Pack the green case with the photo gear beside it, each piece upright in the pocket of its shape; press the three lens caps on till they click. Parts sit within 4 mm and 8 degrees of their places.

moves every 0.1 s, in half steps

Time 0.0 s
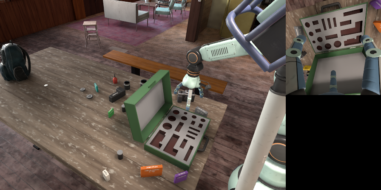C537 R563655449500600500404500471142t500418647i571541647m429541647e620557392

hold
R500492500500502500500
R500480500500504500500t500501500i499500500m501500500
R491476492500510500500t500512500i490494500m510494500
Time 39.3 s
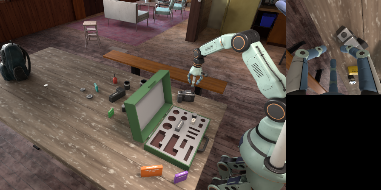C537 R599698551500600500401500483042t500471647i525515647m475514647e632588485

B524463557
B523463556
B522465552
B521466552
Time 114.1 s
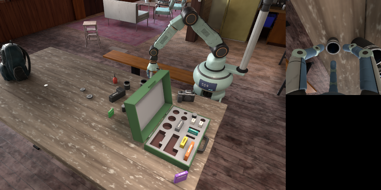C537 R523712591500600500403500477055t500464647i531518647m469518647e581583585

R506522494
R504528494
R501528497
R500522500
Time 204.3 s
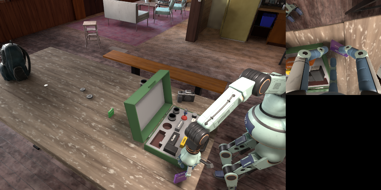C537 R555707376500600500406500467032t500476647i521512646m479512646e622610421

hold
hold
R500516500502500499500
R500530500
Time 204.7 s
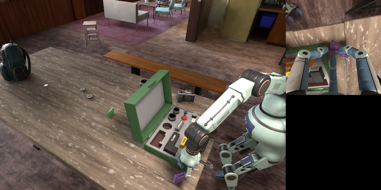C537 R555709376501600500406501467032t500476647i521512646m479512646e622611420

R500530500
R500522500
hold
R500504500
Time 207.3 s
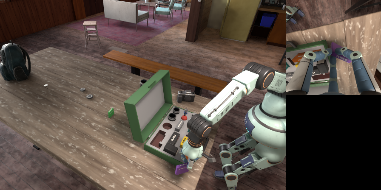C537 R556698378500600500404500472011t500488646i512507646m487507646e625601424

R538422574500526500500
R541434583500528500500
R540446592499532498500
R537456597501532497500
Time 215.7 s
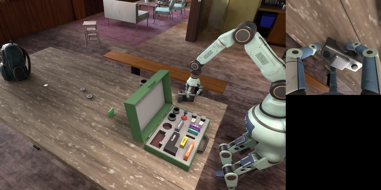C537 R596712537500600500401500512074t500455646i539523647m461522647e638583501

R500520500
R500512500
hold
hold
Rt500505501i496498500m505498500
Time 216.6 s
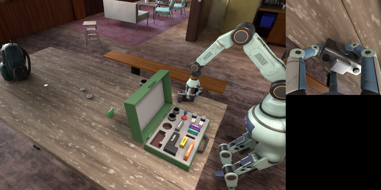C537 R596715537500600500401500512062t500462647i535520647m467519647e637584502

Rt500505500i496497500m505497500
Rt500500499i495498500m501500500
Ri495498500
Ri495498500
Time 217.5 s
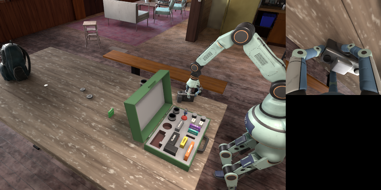C537 R596716537500600500401500512049t500467646i528515646m470516646e637584502

hold
Ri470485484
hold
R500494500
R500478500498498501500
R499460498498494501500i469486484
R497444497501480502500i468487484m533485484
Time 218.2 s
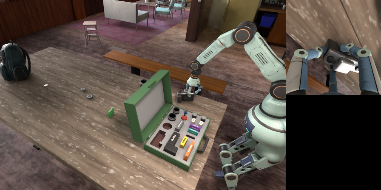C537 R595711537500600499400500510041t500475644i527509645m471515646e639582501

R496438493503464501500t500512495i469494486m534485483
R491442486505448503500t500508497m532488483
R486450477506440504500t500506498i470494485m532488483
R479444463505438503500i470494485m533489483
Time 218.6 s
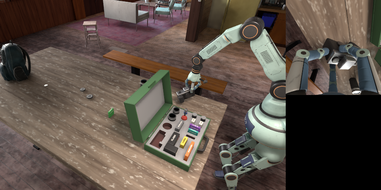C537 R594699534498600502403499474035t500479642i525510645m473513646e644575495

R472436448504444501500i469495485
R464438430503454501500i469495484m534489482
R453446419501464502500t500505498i468495484
R444464409498472501500t500504499
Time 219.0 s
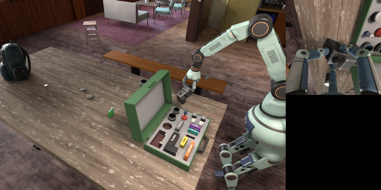C537 R586687520497600504419500442035t500480642i525510645m473513646e647569485

R438482405497480499500i468496484m534490482
R435494402497484499500
R432498400498484501500t500503499
R433504402498486501500i468497484
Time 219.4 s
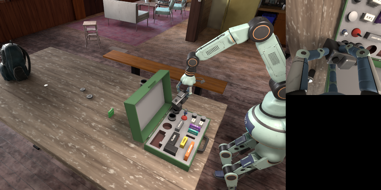C537 R571685499498600504428501431036t500479642i524510645m473513646e641571478

R434508404496488501500m534491482
R431510403496490501500t500502500
R431510403496490501500t500501500i468498485m533492483
R432512405496490501500
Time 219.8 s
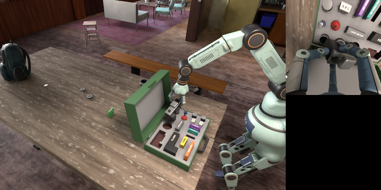C537 R557688477499600502434501425036t500479642i524511645m473513646e631579470

R432514405498490501500t500501500
R432514405498490501500i467498484m534492482
R434516404496488501500t500500501
R434518404496488501500i468499485m534493483
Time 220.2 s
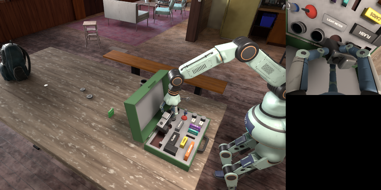C537 R542691456500600502440501420036t500479643i524511645m473513646e621591461

R439520413496490501500m534494483
R452520432497492503500
R468522456499494503500i469498485
R485528480499496503500
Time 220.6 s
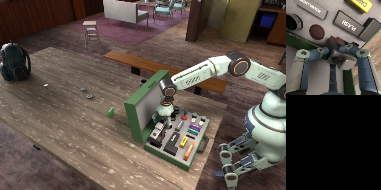C537 R531696441500600501445501416037t500478644i524512645m473513646e613606453

R496532495t500500499m535495482
R500522500498498501500t500511494i474488486m528486485
Rm526487487
Ri472492486m525489488
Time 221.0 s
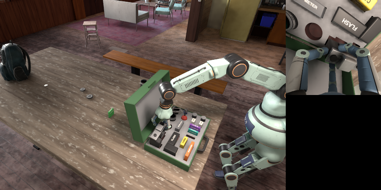C537 R531700441499600500447499415036t500477643i526507644m474510644e612608453

Ri472495487
R501500497t500513494m526492489
R501482497i472496487
R499464498497500499500
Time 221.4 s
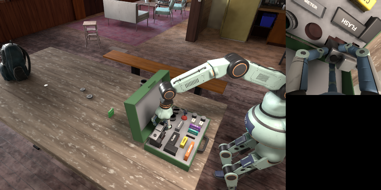C537 R531700441498600500447499415036t500477643i526507644m474510644e613607453

R502464506490500497500t500511495m527490488
R503476514484500497500t500509496i473491486m528489486
R501494516480498498500t500507497i473490485m530488485
R501510516478498499500m530489485
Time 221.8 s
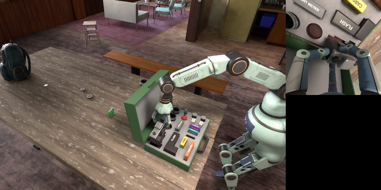C537 R531694442500600491447492415035t500481641i525511645m473511646e613605457

R501524510485500499500
R499530504
R500520500496500499500
Ri472490485m530491485
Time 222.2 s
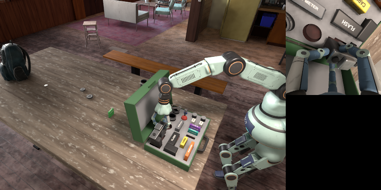C537 R531700443501599484447487416035t500480641i525511645m473511646e612608459

Rt500507497
Rm531491485
R500496500
R501482502t500507498m531492485
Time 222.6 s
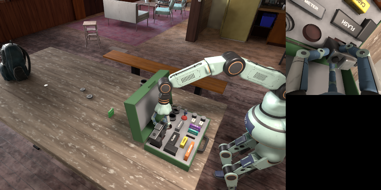C537 R531700443502599483447487416035t500480641i525511645m473511646e612608459

R501464502
R496456501497498503500t500506498m531492484
R492460501496498506500
R490482497492498509500i471491484
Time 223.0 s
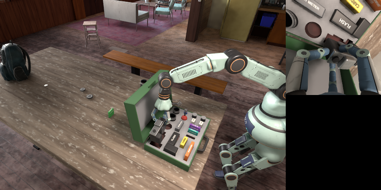C537 R530692444500598482448485416035t500480642i525511645m473512646e613604460

R492504496489498512500
R507518502486496515500
R520524508485496518500m531491484
R518528509489498512500t500505498
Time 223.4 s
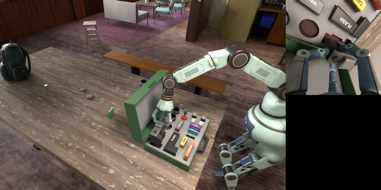C537 R531697444489596473453471417035t500480642i525511645m473512646e616599463

R508528506
R501518502m532492484
Rt500505499
R502496499499500503500i470491483
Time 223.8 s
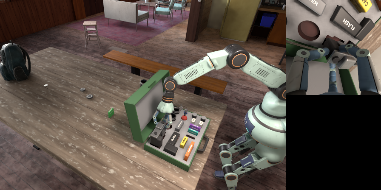C537 R532700444489595472453470417035t500480642i525510645m473512646e616599463

R502496499
Rm532492483
hold
R501500502496502501500t500504499
R501504504494504502500
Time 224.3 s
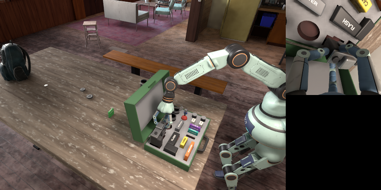C537 R532701444488595472453469417035t500480642i525510645m474512645e616599463

R501506502492504503500i469491483
R501506502492502503500
R503506501
R502508499498502501500
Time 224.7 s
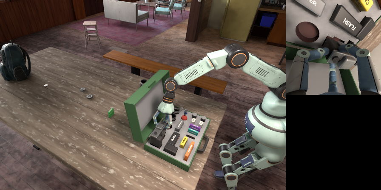C537 R532702444486594469452466419035t500480642i525510645m473512645e616599465

R500508500
R500508500498500501500t500503499
R500508500i469492482
R500508500
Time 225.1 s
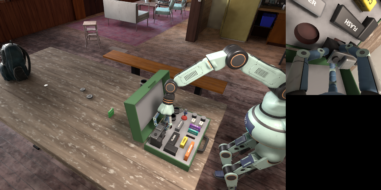C537 R532705444486594469451466420035t500479642i525510645m473512645e615601465

R500508500i468492482m533492482
R501508502
R501508502t500503500
R500508500
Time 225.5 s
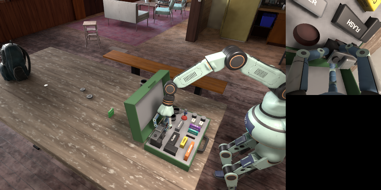C537 R532707444486594469451466420035t500479642i525510645m474512645e614602465

R500508500
R500508500
R501508502
R500508500
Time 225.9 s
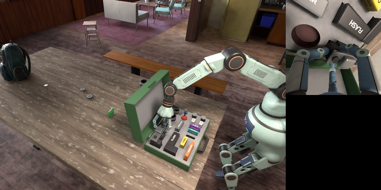C537 R532710444486594469451466420036t500479643i525510645m474512645e614603465

R500508500t500503499
R502506499
R503502501
hold
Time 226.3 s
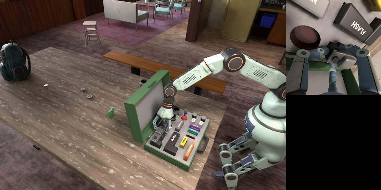C537 R532712444486594469451466420036t500479643i525510645m474512645e613604465

R500498500
hold
R500500500500500500500t500502500i477491488m524490488
Rt500501500i491498497m509498497
Rt500499500i501501500m499501500
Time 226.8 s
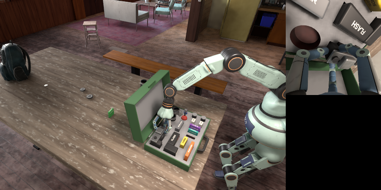C537 R532712444486594469451466419036t500478643i526509645m473511645e613605464

Rt500497500i502502500m498502500
Rt500497500i502502500m498502500
hold
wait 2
R500498500t500496501i501502500m501501500
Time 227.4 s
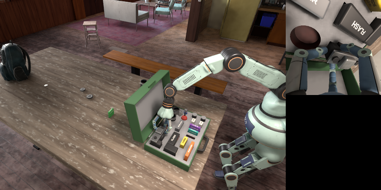C537 R532712444486594469451466420043t500475643i528512645m470514646e613604465

R502482506t500494503i501503501m500502501
R506464513t500498503i496502501m505500501
R509444520502502499500t500500502i496501501m508497501
R511434526501506497500t500503501m504499500
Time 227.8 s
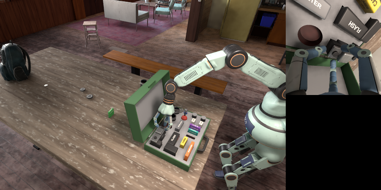C537 R533704447486594469451466420043t500471646i526515646m474514647e616599466

R521442537503512495500t500504500i496498500m505498500
R532458550506520492500t500504500i496498500
R544474567508528491500t500501500i499500500m502499500
R553482581509532490500t500506498i493496497m508495497
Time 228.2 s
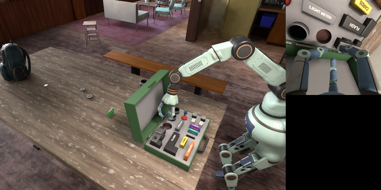C537 R540695458486596474438471427035t500475646i523513646m478512647e623589469

R561488587509530490500t500499500i499500500m501500500
R566490589508526491500t500504499i494497498m506497498
R567494587508522491500t500498501i501501501m497502501
R568494589508520491500
